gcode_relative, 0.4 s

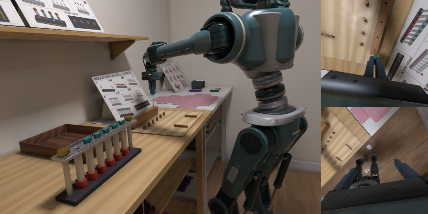R 361 -208 423, 0 0 -100, 0 -100 0, 110. L 614 147 148, 0 0 -100, 86 50 0, 7. Base. Camera -526 937 377, 78 -58 -23, -60 -80 -5

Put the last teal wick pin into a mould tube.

T2 G91 G1 X-10.1 Y13.0 Z73.4 A0.0 B0.0 C0.0 S0.0
